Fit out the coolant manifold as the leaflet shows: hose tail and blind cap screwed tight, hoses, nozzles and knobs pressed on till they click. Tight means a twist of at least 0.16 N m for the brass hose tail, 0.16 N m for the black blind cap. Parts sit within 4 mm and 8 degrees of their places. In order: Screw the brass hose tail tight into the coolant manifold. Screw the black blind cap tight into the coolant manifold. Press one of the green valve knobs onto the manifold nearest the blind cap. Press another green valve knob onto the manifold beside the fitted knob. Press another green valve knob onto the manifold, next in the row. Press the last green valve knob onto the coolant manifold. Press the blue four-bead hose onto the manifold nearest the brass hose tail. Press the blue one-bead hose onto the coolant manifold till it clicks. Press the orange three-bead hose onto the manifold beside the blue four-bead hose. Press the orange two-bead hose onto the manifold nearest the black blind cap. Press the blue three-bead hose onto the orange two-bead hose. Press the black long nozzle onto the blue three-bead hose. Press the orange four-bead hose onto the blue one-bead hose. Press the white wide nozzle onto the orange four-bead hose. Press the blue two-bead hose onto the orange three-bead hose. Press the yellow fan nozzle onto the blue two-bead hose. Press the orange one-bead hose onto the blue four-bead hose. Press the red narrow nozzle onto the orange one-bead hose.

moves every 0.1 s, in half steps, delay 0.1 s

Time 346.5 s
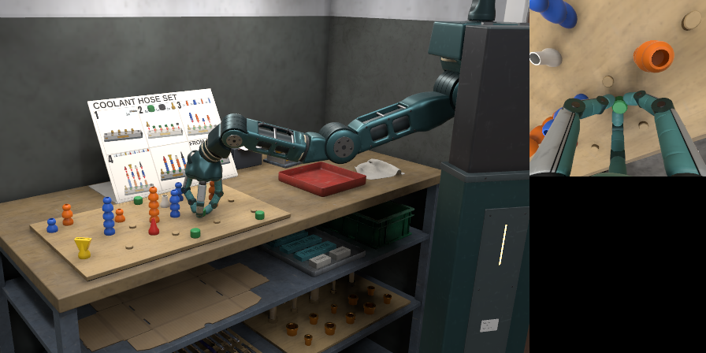C518 R459633579488599506588513455016t500486651i516509652m485509652e546587581

R502408506
R510398516500502500500
R525420542500508500500
R543454569500514498500
R555484591500518498500
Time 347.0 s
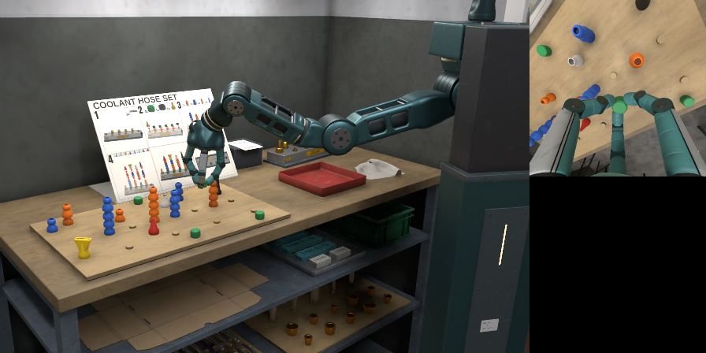C518 R461612583487599506587514453016t500486651i516509652m485509652e544583582

R558496599500520498500t500524485i466482474m533483475
R562502601502520498500i466482474m533483475
R562502601502520498500i466482474m533483475
R562502601500520498500i466482474m533483475
R560502603500522498500i466482474m533483475
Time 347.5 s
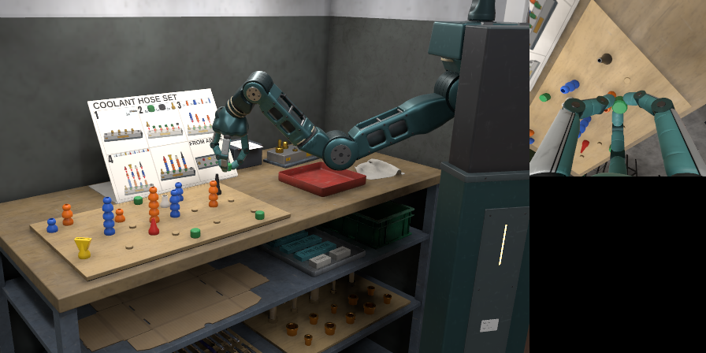C518 R476610607489599508578514439016t500486651i516509652m485509652e548597594

R560502603500520498500i466482474m533483475
R560502601500520498500i466482474m533483475
R560500599500520498500i466482474m533483475
R560500599502520498500i466482474m534483475
R560500601502520498500i466482474m534483475
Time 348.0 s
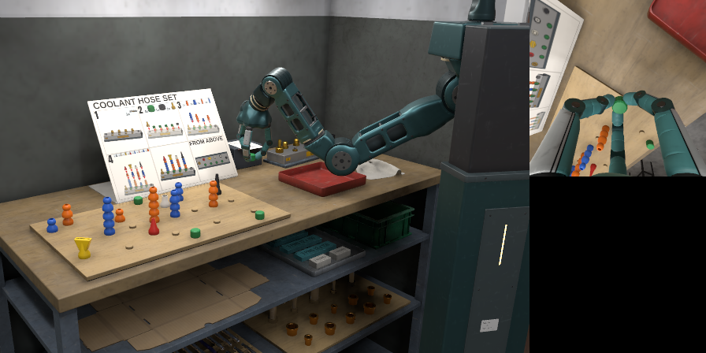C518 R492610633491599510566513426016t500486651i516509652m485509652e553604608

R560500601500520498500t500523486i466482474m534483475
R560500599500520500500i466482474m534484475
R560500599500520500500i465482473m534484474
R560500599502520500500i465482473m534484474
R560500599502518500500i465483473m534484474
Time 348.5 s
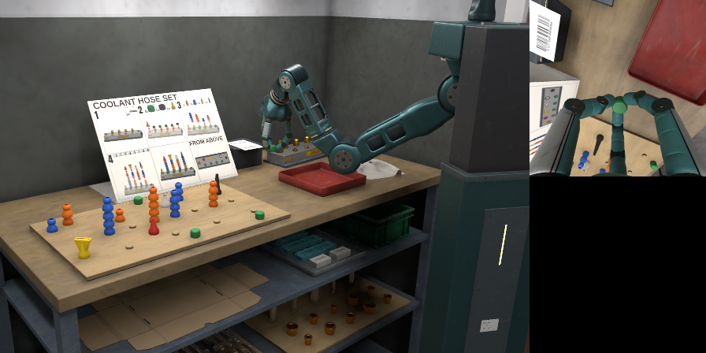C518 R508610659493599511552513415016t500486651i516509652m485509652e559607623

R560500599500518498500i465483474m534484475
R560500601500520498500i465483474m534484475
R560498601500520500500i465483474m534484475
R560500599502520500500i465483473m534484474
R558500599502520500500i465483473m534484475
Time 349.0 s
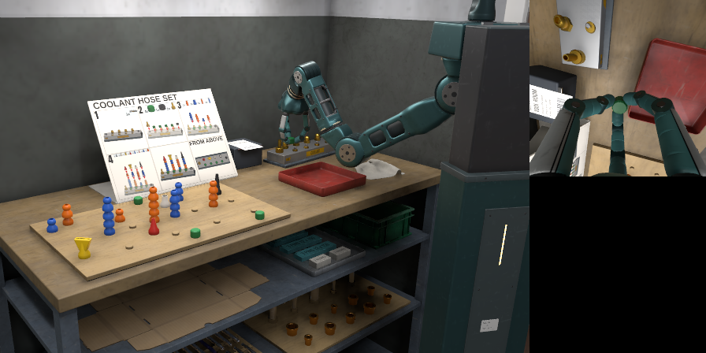C518 R523610685495599512536513408016t500486651i516509652m485509651e567606638

R558500599502520500500i465483473m534484475
R560498599500520500500i465483473m534485475
R560500599500520500500i465483473m534485474
R560498599502518500500i465483473m534485474
R560500599502518500500i465483473m534485474
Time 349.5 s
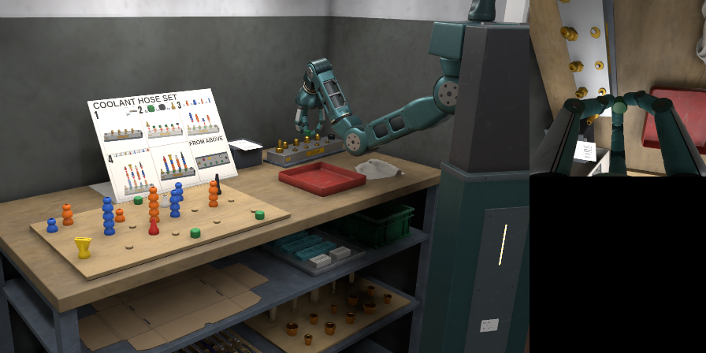C518 R539610711498599513519513403016t500486651i516509652m485509651e575602652

R560498599502520500500i465483474m534485475
R558500597502520500500i465483474m534485475
R555506593502518500500i465483474m534485475
R551516583502514500500i465483473m534485474
R539526563502508500500i465483473m534485474
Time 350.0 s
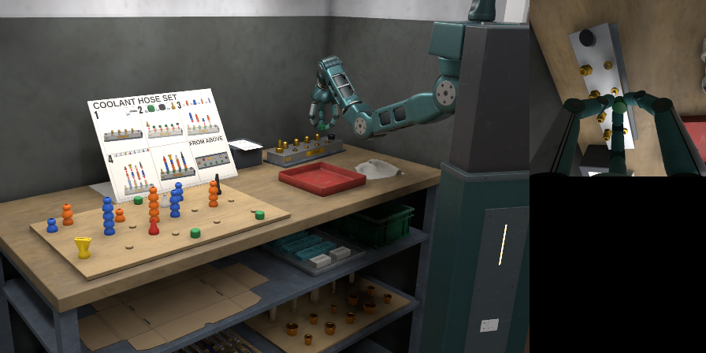C518 R554611736500599513503513401016t500486651i516509652m485509651e583592664

R525532542i465483473m534485474
R512522520i465483473m534485474
R502508506i465483473m534485474
R498500500i465483473m534485474
Ri465483473m535485474
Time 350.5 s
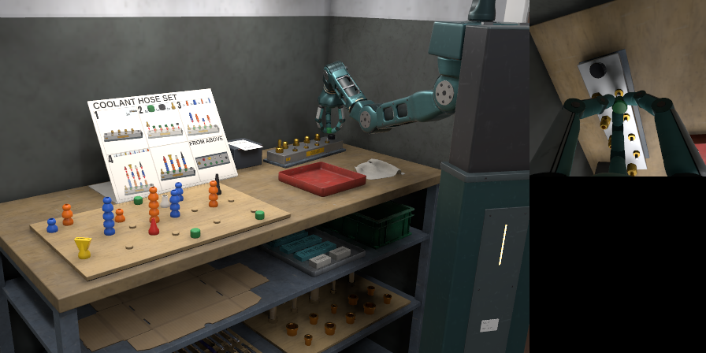C518 R561616746501599513499513401016t500486651i516509652m485509651e587590668

Rt500522487i465483473m535485475
Ri465483473m535485475
Ri465483473m535485475
Ri465483473m535486475
R500502500i465483473m535486475
R498518504498500498500i465484473m535486475
R496534508496500494500i465484473m535486475
R496536508i465484473m535486475
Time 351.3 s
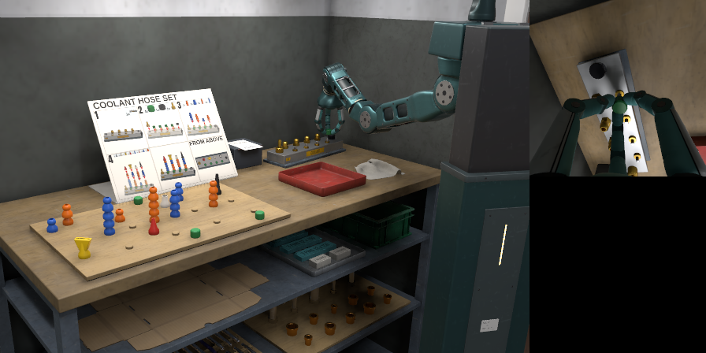C518 R560619747502599513499513401016t500486651i516509652m485509651e587590668

R496528504i465484473m535486474
R500524500i465484473m535486474
R502520500i465484473m535486474
R502512502i465484473m535486474
R500510502i465484473m535486475
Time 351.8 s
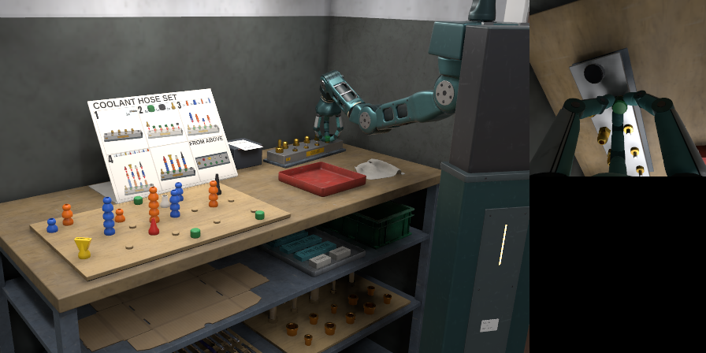C518 R560624748503599512499512401016t500486651i516509651m485509651e587590668

Ri465484473m534486475
Ri465484473m535486475
Rt500516491i472487481m527488483
Rt500506497i489495495m510496495
Rt500499500i500500501m500500501
Rt500499500i501500500m499501500
Rt500498500i501501500m499501500
Rt500498500i501501499m499501499
R502502500t500493500i504502499m495503500
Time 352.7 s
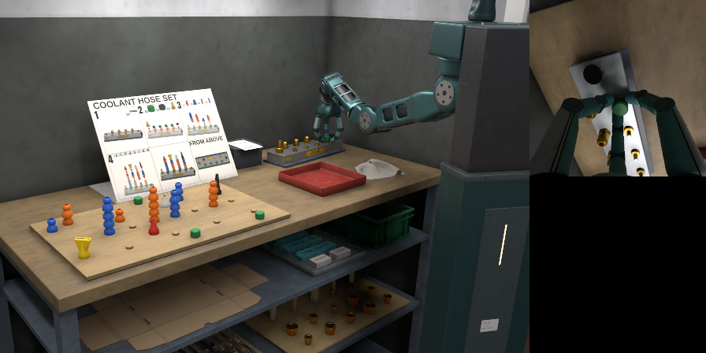C518 R560626748503599512499512401021t500484651i519511652m483510652e587590668

Rt500491501i506504500m492504501
Rt500492501m491505501
Ri502501501m492505502
Rt500498500m493504501
hold
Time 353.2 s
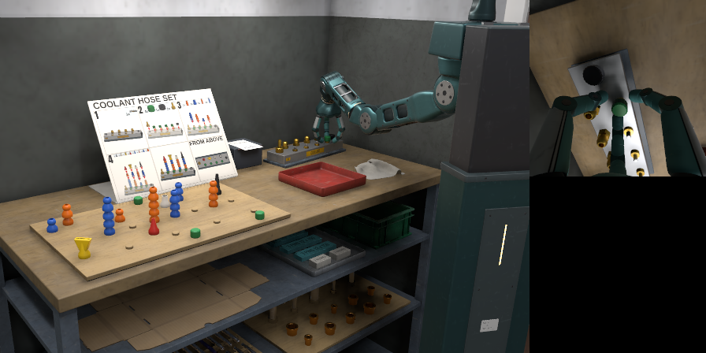C518 R560625748503599512499512401037t500474652i524514652m477513651e587591668

Rt500499500m495503502
hold
hold
R498472500
R494446494
R472442470500496500500m501499500
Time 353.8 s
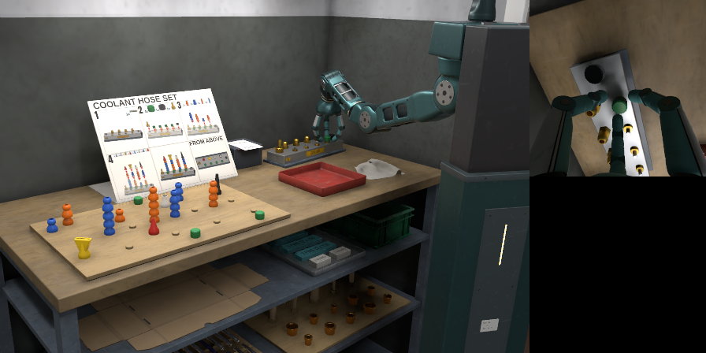C518 R560622748503599512499512401040t500473652i523514653m472516653e587590668

R449462439498490498500m504498499
R431482419498486498500m505497499
R425492413498486498500
R425500411496486500500
R425500411496486500500
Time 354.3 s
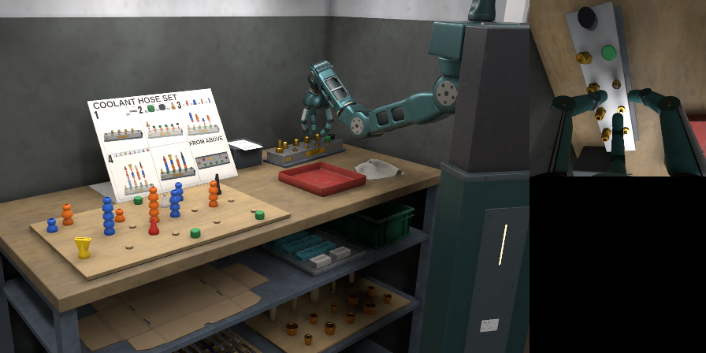C518 R545615730503599512509511401037t500473652i523513653m476514652e579593662

R425500411496486498500
R425502409496486498500
R425500409498486500500
R425500409498484500500
R429500407496484500500
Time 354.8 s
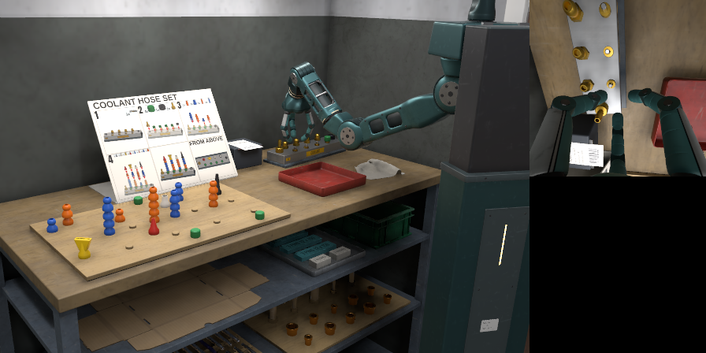C518 R526615707502599510522510403037t500473652i523513653m477513652e569598649

R436500403496486498500
R440500399498486498500
R444500397498484500500
R450500395496484500500
R454500393496484500500
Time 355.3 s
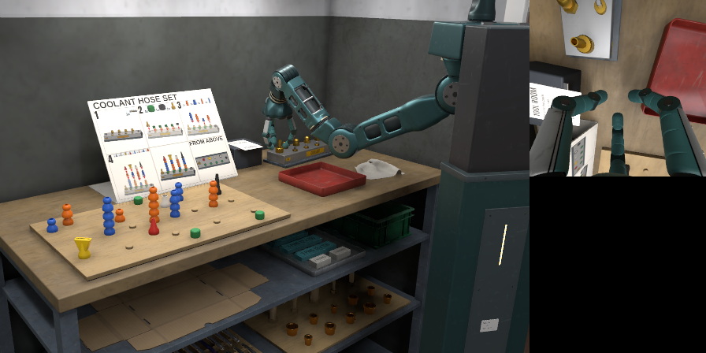C518 R509615681502600509535507407037t500473652i523513653m477513652e560600636

R460500391496484500500
R464500389496484500500
R470500387496486500500
R474500386496486500500
R480500386496484500500
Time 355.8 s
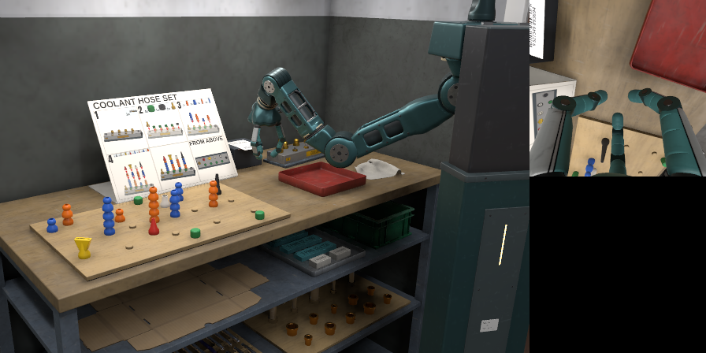C518 R500615652501600506548505412037t500473652i523513653m477513652e555602621

R486500386496484500500
R490500384498486500500
R494500384498486500500
R498500384496486498500
R500500384496486500500
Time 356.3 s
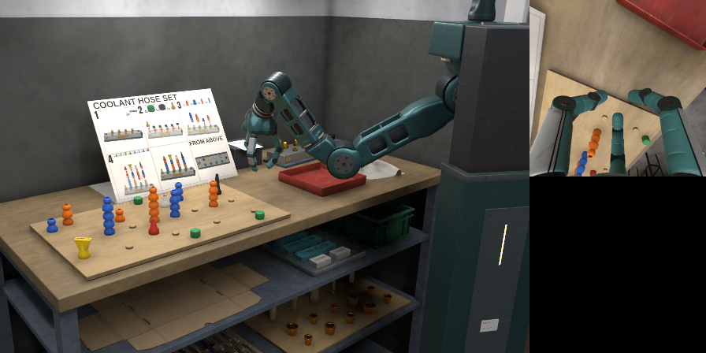C518 R497615622500600504559503419037t500473652i523513653m477513652e553605604

R500500382496484506500
R500500384498484510500
R502500384496486510500
R500504386496486506500
R500524396496486496500
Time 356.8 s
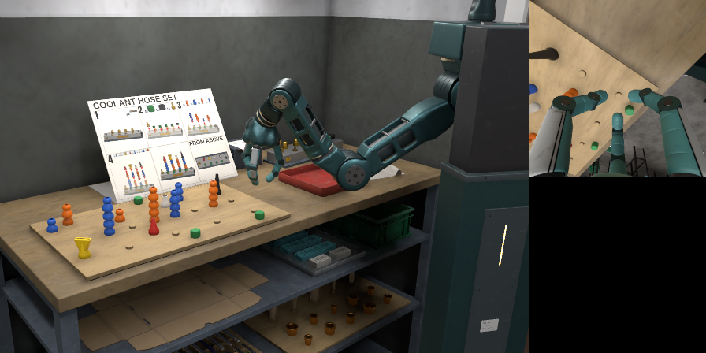C518 R497615591494600501569505428037t500473652i523513653m477513652e555607587

R497544414498488490500
R499556446498494490500
R498554476500498494500
R500534496
hold
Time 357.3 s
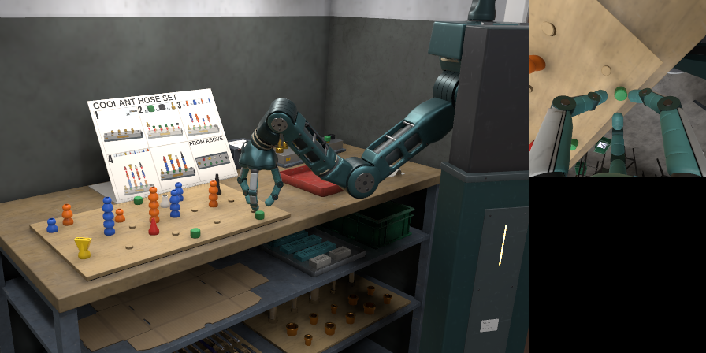C518 R496627576500600501574500433037t500473652i523513653m477513652e559609579

R500500500498500500500
R500500500
hold
hold
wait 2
R500498502
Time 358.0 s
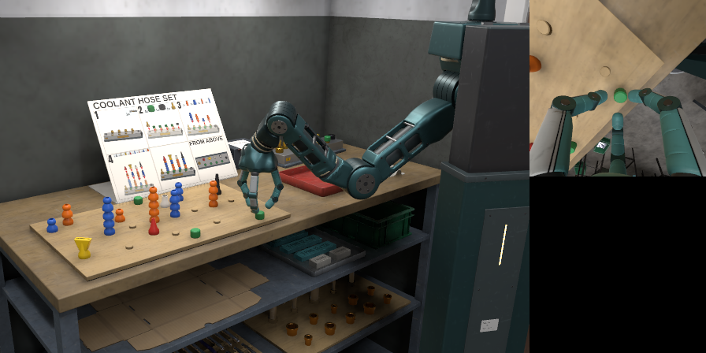C518 R497627576500600500574500433037t500473652i523513653m477513652e559610579

hold
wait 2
R504514498
R508528498
R508532500
R504524500
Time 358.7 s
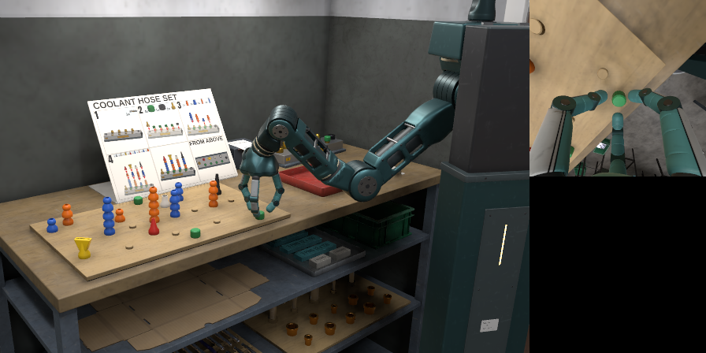C518 R497631576500600500574500432037t500473652i523513653m477513652e561612579

R500514500
hold
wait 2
Rt500505500i496497500m504498500
hold
Rt500505500i495497500m504498500
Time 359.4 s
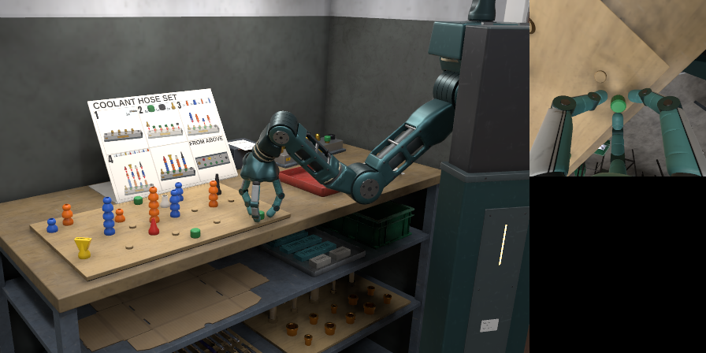C518 R498633576500600500574500433035t500474652i523513653m477513652e562613580

Rt500505500i495497500m504498500
Rt500505500i495497500m504498500
Rt500505500i495497500m504498500
Rt500505500i495497500m504497500
Rt500505498i493496497m507496497
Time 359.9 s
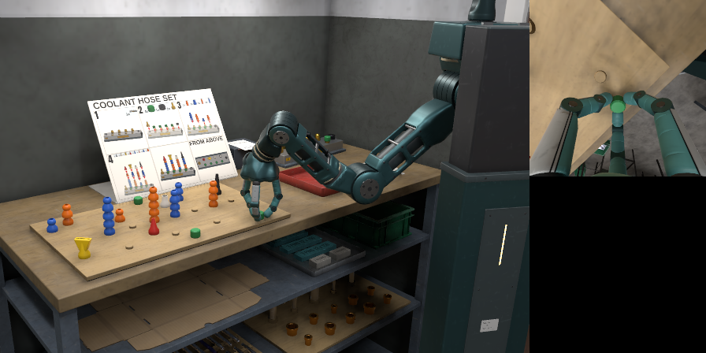C518 R498633576500600500574500433021t500482653i516509653m483510653e562613580

Rt500515492i480488487m520489488
Rt500525484i469482475m531482476
Rt500527483i467481473m533481474
Rt500525484
hold
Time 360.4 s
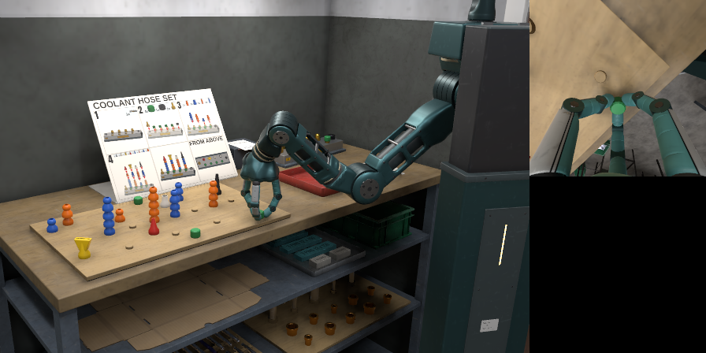C518 R497633576500600500574500433016t500485651i514508652m485509652e562613580

hold
R502472504500500504500
R502442512500502508500
R499424538498514512500
R499426564498524514500
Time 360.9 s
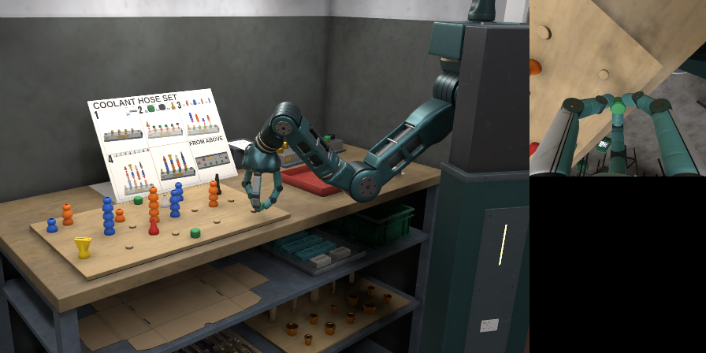C518 R498626578496600500573502432016t500485651i514508652m485509652e561612579

R499440588498526514500
R498458600500522512500
R498476610502518504500
R496488612502514496500
R496496612500512488500
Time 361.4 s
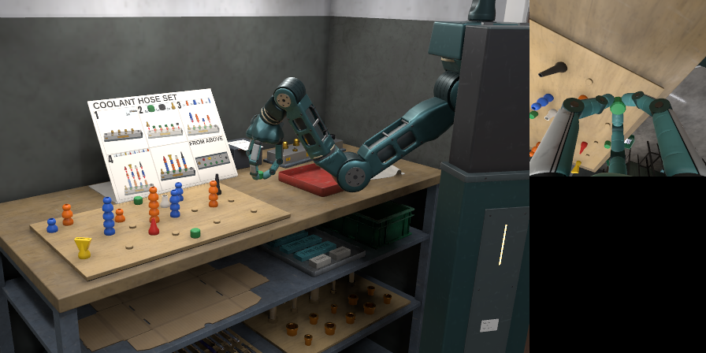C518 R497614602488599500557508418016t500485651i514508652m485509652e556609590

R494498612500512486500
R496498612500512486500
R496500612498510488500
R500500612498510492500
R506498612500512498500
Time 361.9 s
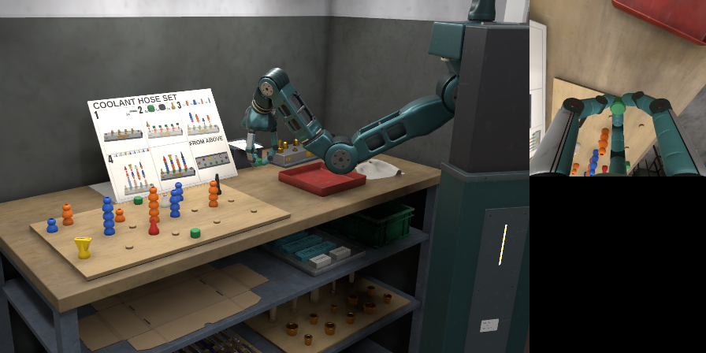C518 R496613631499600500550500413016t500485651i514508652m485509652e552603607

R512498612502512500500
R518500610502510500500
R524500608500510500500
R532498609500512502500
R538498607502514502500
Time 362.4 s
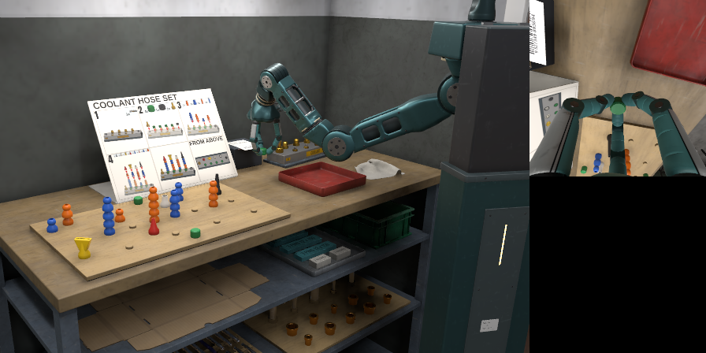C518 R500613660500600500541499409016t500485651i514508652m485509652e554599624

R542500605502516500500t500524485i468483475
R546500601500518500500
R552500599500518500500
R556500597502518502500i468483475
R560500595502516500500i468483475
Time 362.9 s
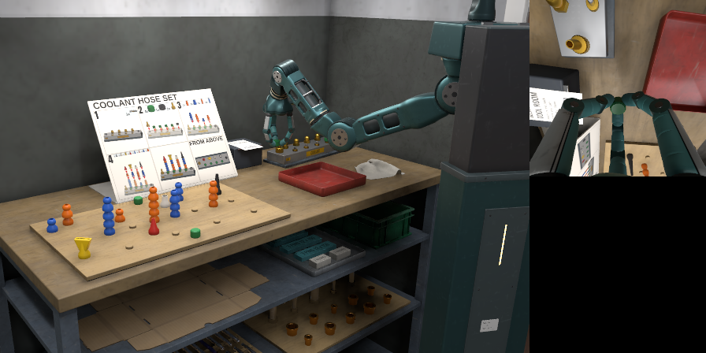C518 R512613687500600500526500404016t500485651i514508652m485509652e560596639

R565498591500516500500i468483475
R569498589500516500500i468483475
R569500589502516500500i468483475
R569500589502516500500i468483475
R569498587500516500500i468483475
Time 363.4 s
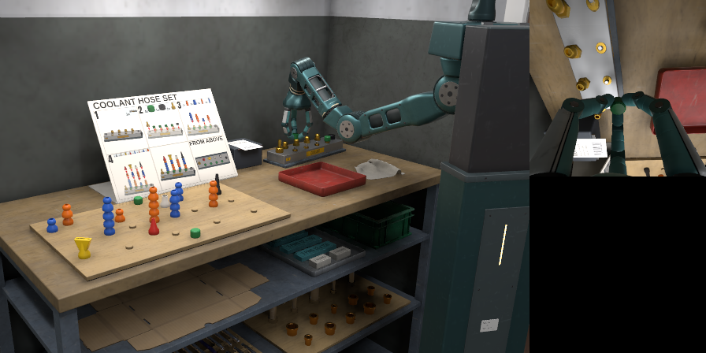C518 R529613710500600500512500401016t500485651i514508652m485509652e569593652

R569500587500516500500i468483475
R567500587502516500500i468483475
R565504581502516500500i468483475m533482474
R551512563502512500500i468483475
R533518543i468483475
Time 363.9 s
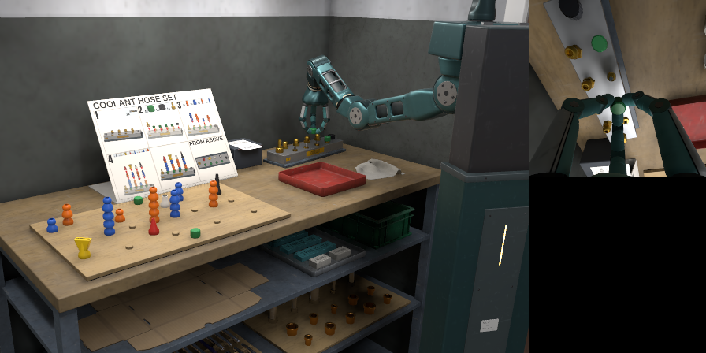C518 R547614732500600500498500400016t500485651i514508652m485509652e578586664

R516514522i468483475
Ri468484475
Ri468484475
Ri467484475
Ri467484475
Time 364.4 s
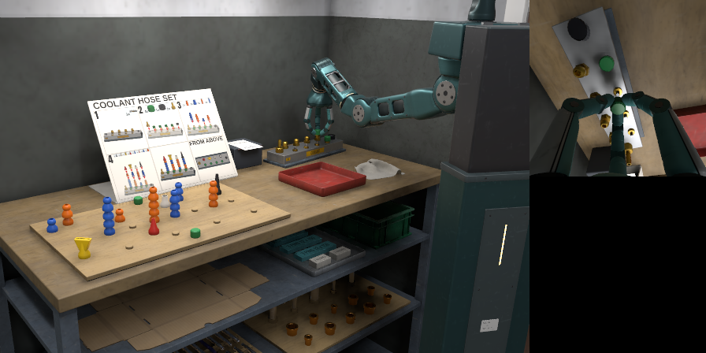C518 R550616736500600500497500400016t500485651i514508652m485509652e581584667

Ri467484475
Ri467484475
Ri467484475
R500504500i467484475
R500520500i467484475
R500536502498500500500i467484475
R500538502i467484475
R500530502i467484475
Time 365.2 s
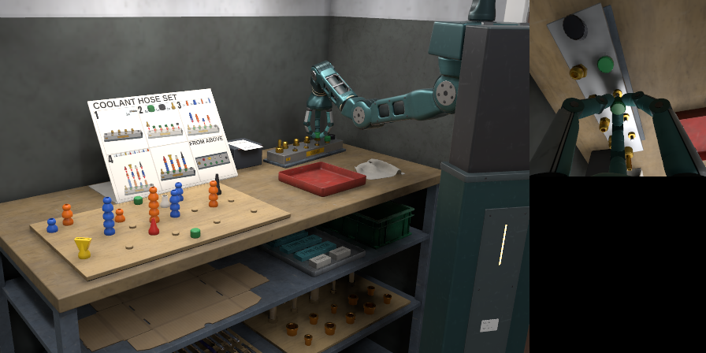C518 R549620736500600500497500400016t500485651i514508652m485509652e581586666

R500524500i467484475
R500520498i467484475
R500514498i467484475
Ri467484475
Ri468484475
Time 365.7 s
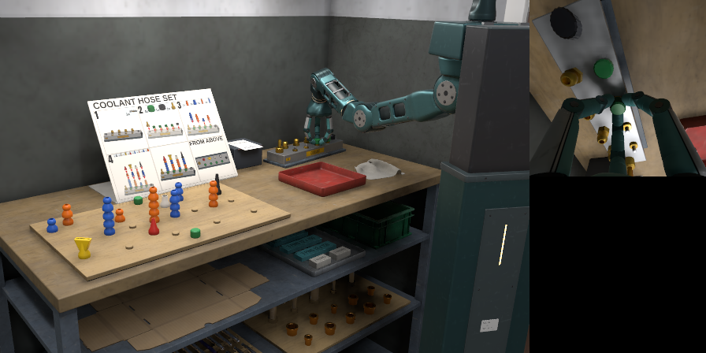C518 R550625736500600500497500400015t500485651i513508651m485509651e582588666

Ri468484475
Rt500518490i474488483m526486483
Rt500506497i490496496m510495496
Rt500499500i500500501m500500501
R500510500t500499500i501500500m499500500
Rt500499500i501501500m499501500
Rt500498500i502501499m499501499
Rt500494500i506503500m496503500
Rt500491500i508505500m493504500
